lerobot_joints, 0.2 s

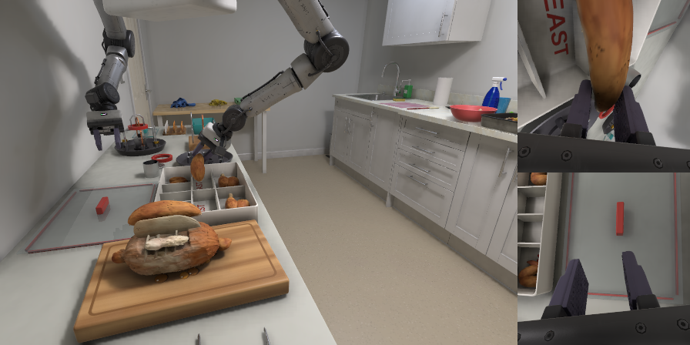R joints -53 40 -18 125 35 -22 144, 112 -202 167, 41 56 -72, 81 -59 0, 40. L joints -52 20 -48 104 -29 -14 96, -78 -11 109, 30 -63 -72, 46 -56 69, 26. Torso joints 767. Base. Camera 599 613 393, -80 -47 -36, -51 86 -1
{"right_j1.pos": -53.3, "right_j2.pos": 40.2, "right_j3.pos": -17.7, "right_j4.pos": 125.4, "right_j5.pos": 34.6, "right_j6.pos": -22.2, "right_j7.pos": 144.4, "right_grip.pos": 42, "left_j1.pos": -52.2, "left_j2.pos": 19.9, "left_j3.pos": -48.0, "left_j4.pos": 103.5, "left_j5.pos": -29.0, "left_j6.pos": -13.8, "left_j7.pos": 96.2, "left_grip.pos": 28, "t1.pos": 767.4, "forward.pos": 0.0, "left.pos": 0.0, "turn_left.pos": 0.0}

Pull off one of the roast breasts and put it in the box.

{"right_j1.pos": -53.3, "right_j2.pos": 40.2, "right_j3.pos": -17.7, "right_j4.pos": 125.4, "right_j5.pos": 34.6, "right_j6.pos": -22.2, "right_j7.pos": 144.4, "right_grip.pos": 42, "left_j1.pos": -52.3, "left_j2.pos": 18.7, "left_j3.pos": -46.6, "left_j4.pos": 101.2, "left_j5.pos": -29.6, "left_j6.pos": -11.2, "left_j7.pos": 96.2, "left_grip.pos": 22, "t1.pos": 767.4, "forward.pos": 0.1, "left.pos": 0.1, "turn_left.pos": 0.0}
